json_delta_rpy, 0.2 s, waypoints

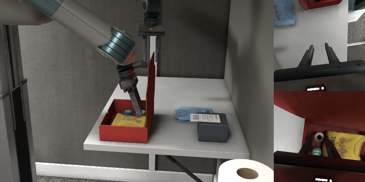R 469 86 33, 31 -1 -95, 0 -100 1, 44. L 494 323 212, 0 -1 -100, -100 1 0, 44. Base. Camera 646 -1348 634, -12 94 -33, 99 13 0

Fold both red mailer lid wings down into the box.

{"right": {"position": {"x": -8.0, "y": 0.2, "z": 32.6}, "rotation": {"roll": 0.4, "pitch": 0.2, "yaw": -0.5}}, "left": {"position": {"x": 0.0, "y": 0.1, "z": 0.0}, "rotation": {"roll": 0.1, "pitch": -0.3, "yaw": 0.8}}, "base": {"forward": -0.2, "left": 0.0, "turn_left": 0.0}}
